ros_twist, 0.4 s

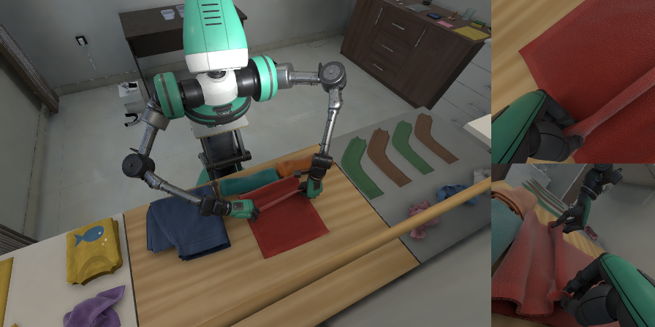R 509 -10 835, 9 38 -92, 22 89 39, 0, tips 19 40 124, 23 57 127, 5 53 126, -12 47 121, -28 49 110. L 482 232 838, -54 -10 -84, -84 -1 54, 0, tips 14 -40 125, 21 -51 126, 3 -48 126, -12 -47 122, -28 -49 109. Base. Camera 894 -192 1738, -57 22 -80, 35 94 1

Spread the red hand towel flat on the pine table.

right_twist: {linear: {x: 0.001, y: -0.001, z: -0.005}, angular: {x: 0.00, y: 0.00, z: 0.00}}
right_gripper: {position: 0.000}
right_thumb: {thumb_x: 0.000, thumb_y: 0.000, thumb_z: 0.000}
right_index: {index_x: 0.000, index_y: 0.000, index_z: 0.000}
right_middle: {middle_x: 0.000, middle_y: 0.000, middle_z: 0.000}
right_ring: {ring_x: 0.000, ring_y: 0.000, ring_z: 0.000}
right_little: {little_x: 0.000, little_y: 0.000, little_z: 0.000}
left_twist: {linear: {x: 0.001, y: 0.002, z: -0.006}, angular: {x: 0.01, y: 0.00, z: 0.00}}
left_gripper: {position: 0.000}
left_thumb: {thumb_x: 0.000, thumb_y: 0.000, thumb_z: 0.000}
left_index: {index_x: 0.000, index_y: 0.000, index_z: 0.000}
left_middle: {middle_x: 0.000, middle_y: 0.000, middle_z: 0.000}
left_ring: {ring_x: 0.000, ring_y: 0.000, ring_z: 0.000}
left_little: {little_x: 0.000, little_y: 0.000, little_z: 0.000}
cmd_vel: {linear: {x: 0.000, y: 0.000}, angular: {z: 0.000}}
